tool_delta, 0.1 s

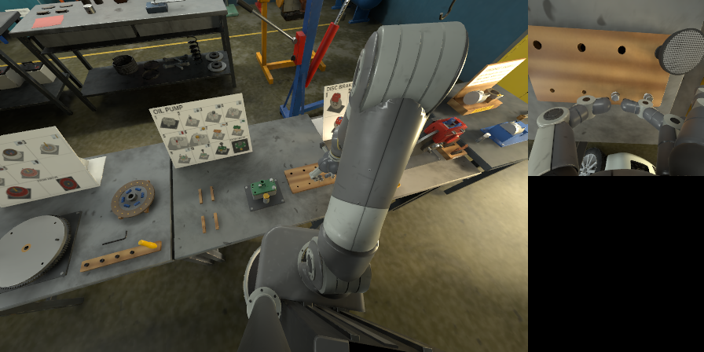R 287 745 422, 0 100 0, 96 0 27, 15, tips 0 -20 158, 30 124 157, 0 18 160, -30 122 160. Base. Head 8 60. Camera 790, 0 87 50, 100 0 0

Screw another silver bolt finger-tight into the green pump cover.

R500500508500500500499t500500500i500500500m500500500r500504496 B500500500 E500500
